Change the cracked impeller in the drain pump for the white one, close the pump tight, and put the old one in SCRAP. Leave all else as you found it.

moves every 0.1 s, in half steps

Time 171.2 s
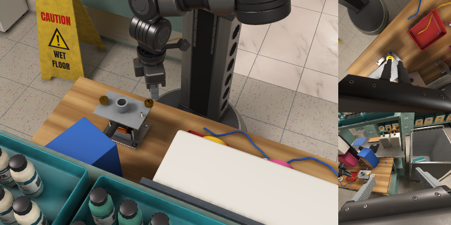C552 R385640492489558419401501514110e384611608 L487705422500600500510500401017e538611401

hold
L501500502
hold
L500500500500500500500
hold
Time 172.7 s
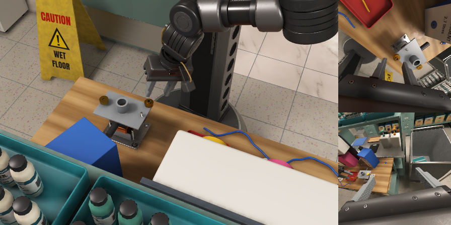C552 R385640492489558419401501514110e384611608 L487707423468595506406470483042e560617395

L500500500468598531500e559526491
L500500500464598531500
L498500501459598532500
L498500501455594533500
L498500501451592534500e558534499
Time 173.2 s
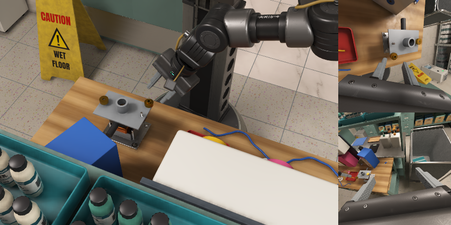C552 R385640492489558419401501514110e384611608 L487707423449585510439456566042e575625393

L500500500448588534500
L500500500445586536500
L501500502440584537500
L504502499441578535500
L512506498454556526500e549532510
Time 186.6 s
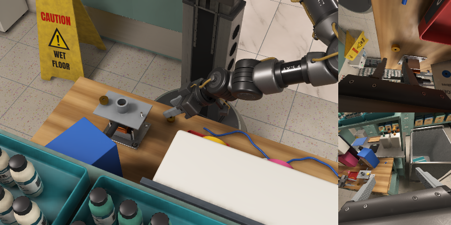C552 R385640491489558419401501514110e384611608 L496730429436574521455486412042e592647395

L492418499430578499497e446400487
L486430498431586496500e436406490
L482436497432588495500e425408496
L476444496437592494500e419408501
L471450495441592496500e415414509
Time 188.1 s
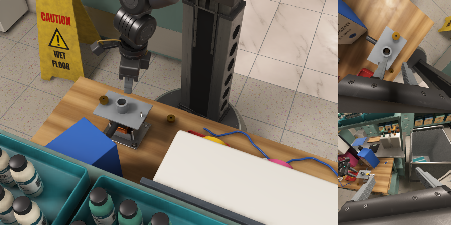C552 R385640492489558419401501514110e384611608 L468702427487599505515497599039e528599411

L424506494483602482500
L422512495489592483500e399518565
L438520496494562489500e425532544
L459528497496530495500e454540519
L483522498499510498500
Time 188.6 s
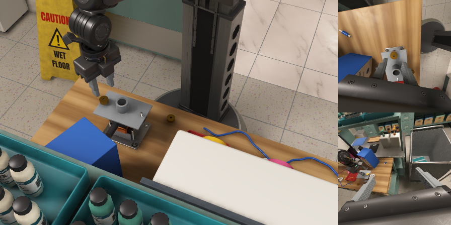C552 R384640492489558419401501514110e384611608 L451706426500600500571500570039e507604424

L496508498
hold
hold
hold
L500516500e500520490
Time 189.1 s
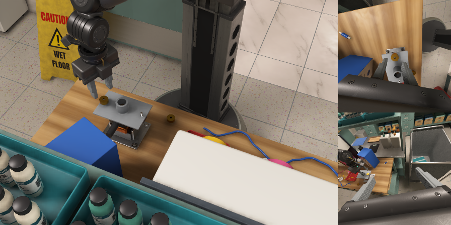C552 R385640492489558419401501514110e384611608 L450707426500600500572500569039e505605424

L500530500e499536483
L501544502
L501542502
L501538502
L500528500
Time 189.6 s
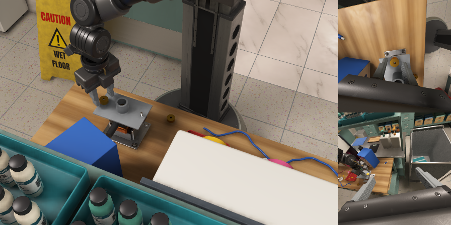C552 R385640491489558419401501514110e384611608 L451716426500600500572500569039e504613422

L500514500
hold
hold
L500500500500500500474
hold
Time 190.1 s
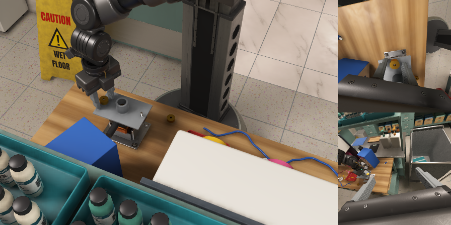C552 R385640492489558419401501514110e384611608 L451718426500600500572500569035e504615422

hold
hold
hold
hold
L500500500500454500500
L500500500498408501500
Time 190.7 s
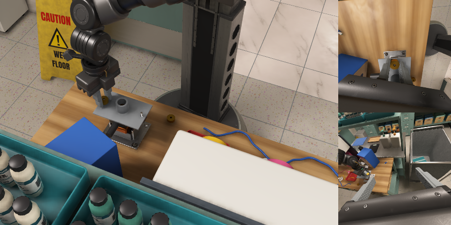C552 R385640492489558419401501514110e384611608 L451718426501600500558500582023e504615421

L500500500500384503500
L500500500500382503500
L500500500498382501500
L500500500498380501500
L500500500498382501500
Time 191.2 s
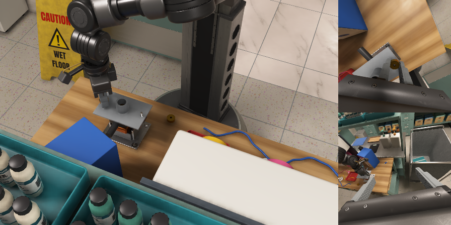C552 R385640492489558419401501514110e384611608 L451718426501600500461500592023e506623417

L500498500498382501500
L500498500498380501500e503510495
L500498500498380501500e502500499
L500498500498380501500e501490502
L500498500498382501500
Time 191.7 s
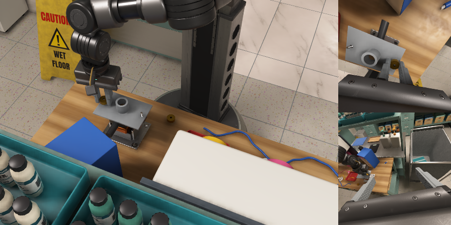C552 R385640492489558419401501514110e384611608 L451718426500600501401500514023e506626416

L500498500498380501500e500500500
L500498500498382501500e498498501
L498498501498382501500e500496500
L498498501498380501500e500496500
L498498501498380501500e502500499
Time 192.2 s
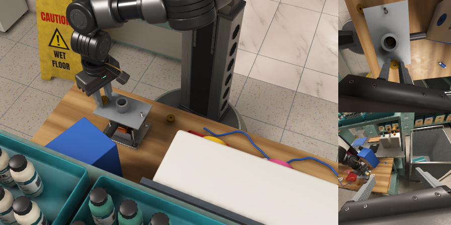C552 R385640491489558419401501514110e383611608 L451718426500600500437501423023e506626416

L498498501498382501500e500500500
L498498501498382501500e502502499
L498498501498380501500e500498500
L498498501498382501500e502502499
L500498500498388501500e500498500
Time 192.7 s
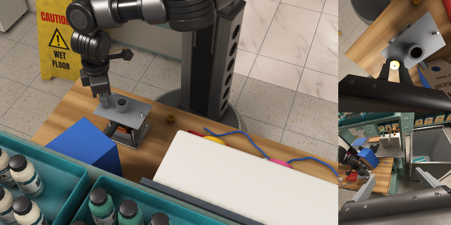C552 R385640491489558419401501514110e383611608 L451718426500600501532501405023e507627416

L500498500498426501500
hold
L500498500498494501500
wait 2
L500498500498500501510
L500498500498500501509
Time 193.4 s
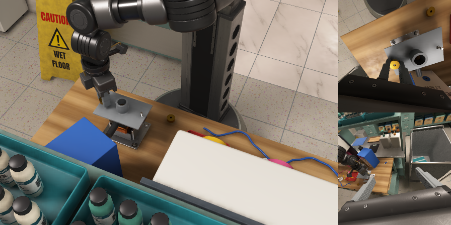C552 R385640492489558419401501514110e383611608 L451718426500600501553500415023e507627416

hold
hold
L500500500
hold
L500502500500526500500e497490505
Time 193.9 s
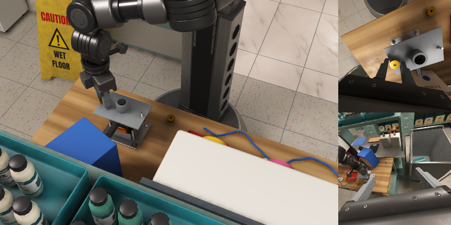C552 R385640492489558419401501514110e383611608 L451718426500600500553500415032e507627416

L500500500500570500500
L500498500500606500500
L500498500499620498500e493468513
L503500500500622497500
L502500499500624497500
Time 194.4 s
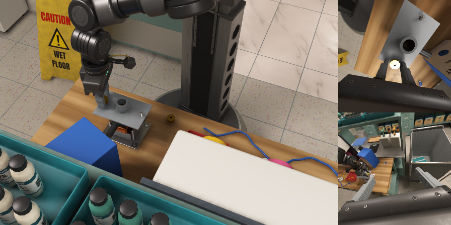C552 R385640492489558419401501514110e384611608 L451718426500600500474500403032e505620418

L500500500502624499500e494466518
L500500500500624500500
L502498499500622500500e497480510
L501500502500622500500e500498500
L500500500500622500500e502500499
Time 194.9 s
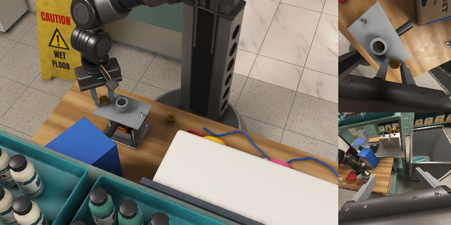C552 R385640492489558419401501514110e384611608 L451718426500600500403500476032e504615421

L500500500500624500500e500500500
L499498498502624499500e500500500
L500500500502624499500e500500500
L500500500500622500500e498500501
L501500502500622500500e500500500
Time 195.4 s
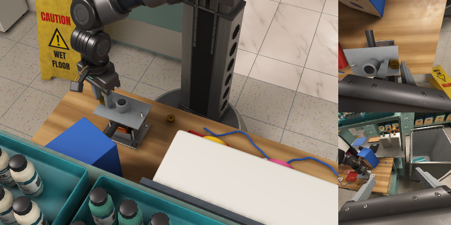C552 R385640492489558419401501514110e384611608 L450718426500600500431500573032e504615421

L502500499500622500500e500498500
L502500499500622500500e500498500
L502500499500624500500e500500500
L500500500500624500500e500502500
L500500500500622500500e498500501
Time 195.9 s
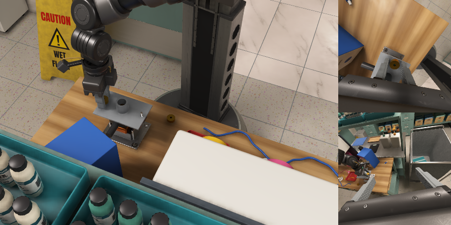C552 R385640492489558419401501514110e384611608 L451718426500600500530500595032e504615421

L500498500499622498500e500500500
L501500502499624498500e500500500
L500500500502622499500e500500500
L500500500502622499500
L502500499500622500500
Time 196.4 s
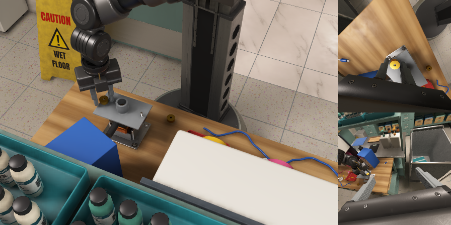C552 R385640492489558419401501514110e384611608 L450718426500600500598500521032e504614422

L501500502500596500486
L500498500500552500500
hold
hold
hold
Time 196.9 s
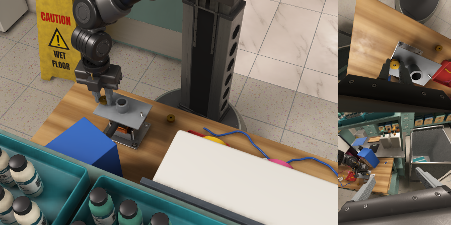C552 R385640492489558419401501514110e384611608 L451718426500600500597500477024e503611424

L500500500500500500493
L500500500500474500500
L500500500500430500504
L500500500500394500500
L500500500500380500500
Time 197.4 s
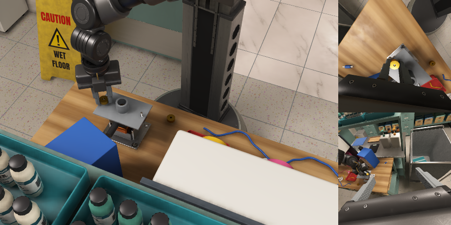C552 R385640492489558419401501514110e384611608 L451718426500600500596500527023e504614422

L500500500498376501500
L500500500498376501500
L500500500500378503500
L500498500500378503500
L500498500500376503500
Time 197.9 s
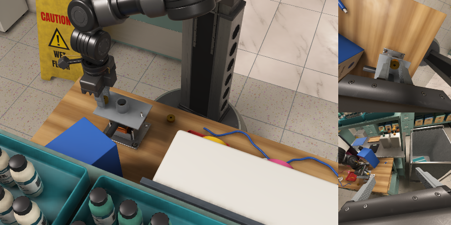C552 R384640491489558419401501514110e384611608 L450718426500600500523500597023e506622418

L500498500498378501500
L500498500498376501500e503514495
L500498500498376501500e502510496
L500498500498380501500e500498500
L500498500498378501500e502500499
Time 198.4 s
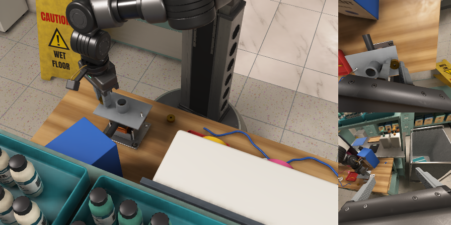C552 R385640492489558419401501514110e384611608 L451718426500600500426500568023e506626416

L500498500498378501500e501494502
L501498502498378501500e500500500
L501498502498378501500e500498500
L500498500498378501500e500498500
L498498501498378501500e500500500
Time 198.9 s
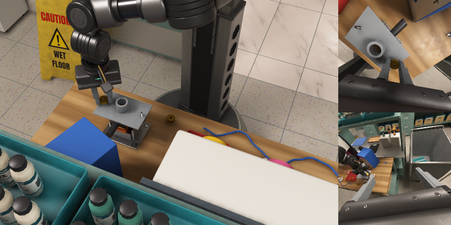C552 R385640491489558419401501514110e384611608 L451718426501600500405501470023e506626416

L498498501498376501500e500500500
L498498501500376503500e502500499
L498498501500378503500e502498499
L498498501500378503500e502498499
L498498501498378501500e502500499
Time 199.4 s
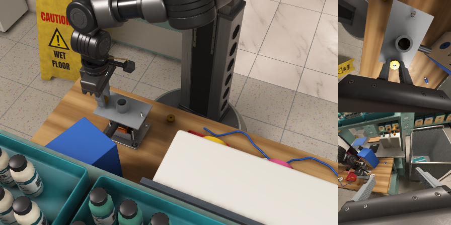C552 R385640491489558419401501514110e384611608 L451718426500600500480501402023e506626416

L498498501498376501500e500498500
L498498501498378501500e502502499
L498498501498402501500
L498498501498446501500
hold
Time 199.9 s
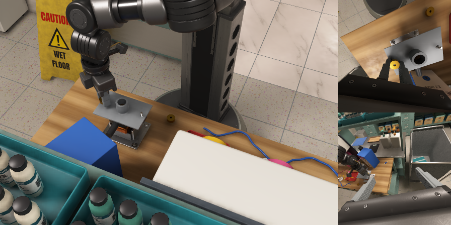C552 R385640491489558419401501514110e384611608 L451718426500600500553500415023e507627416

hold
hold
L499498498498500501510
L499498498498500501509
hold
L500500500
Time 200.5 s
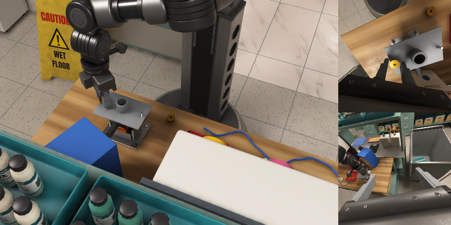C552 R385640492489558419401501514110e384611608 L450717426500600500553500415032e507627416

L501500502500526500500
L501500502500572500500
L500500500500608500500e495472509
L500500500502620499500
L502500499499620498500
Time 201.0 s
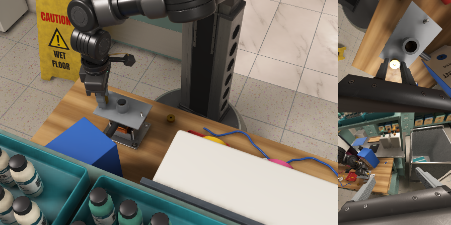C552 R385640492489558419401501514110e384611608 L450718426500600500484500401032e506623417

L502500499500624500500e494466515
L500500500500624500500
L500498500502622499500
L501500502500622500500
L502500499500624500500e496480511
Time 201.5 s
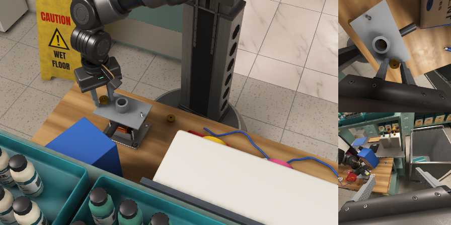C552 R385640492489558419401501514110e384611608 L451718426500600500406500466032e504616421

L502500499500624500500e498494504
L500498500499622498500e500500500
L500500500500622500500e500500500
L500500500500622500500e499504498
L502500499500622500500e500504497
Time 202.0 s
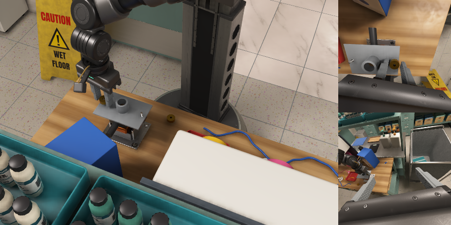C552 R385640492489558419401501514110e384611608 L450718426500600500424500565032e504615421

L501500502499622498500e500500500
L500500500499622498500e498502501
L500500500502624499500e500502500
L500498500502624499500e501494502
L502498499500622500500e500498500
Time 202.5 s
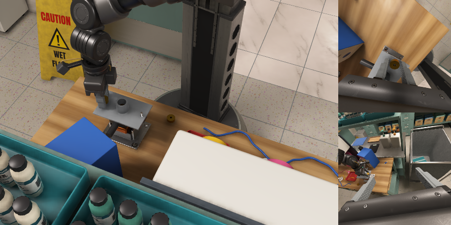C552 R385640492489558419401501514110e384611608 L450717426500600500520500598032e504615421

L500500500500622500500e500500500
L502502499500622500500e500500500
L500500500500624500500e498500501
L500498500499622498500e502500499
L501500502500622497500
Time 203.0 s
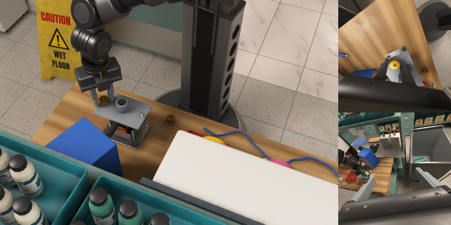C552 R385640492489558419401501514110e384611608 L450718426500600500595500532032e504615421

L500500500502624499500
L500500500502598499486e496484511
L500498500500552500500
hold
hold
